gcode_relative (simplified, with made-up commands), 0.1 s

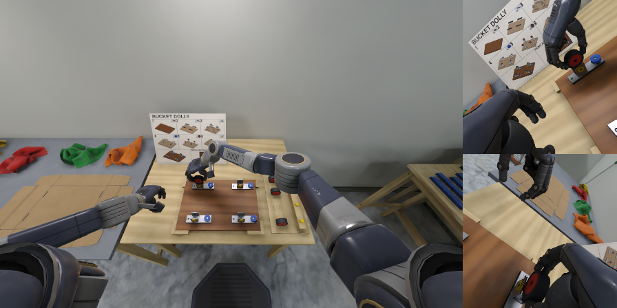R 525 167 96, 0 0 -100, 1 100 0, 44, tips 15 17 124, 24 76 125, 6 77 125, -10 43 56, -22 42 51. L 381 302 137, 0 0 -100, -100 0 0, 42, tips 15 -18 124, 24 -75 125, 6 -76 125, -10 -40 66, -21 -40 59. Base. Head 0 49. Camera 112 2 757, 66 0 -75, 0 -100 0

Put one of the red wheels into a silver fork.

T1 G91 G1 X-0.1 Y0.0 Z-5.5 A0.0 B0.0 C0.0 S29.6
T2 G91 G1 X0.0 Y0.0 Z0.0 A0.0 B0.0 C0.0 S42.2
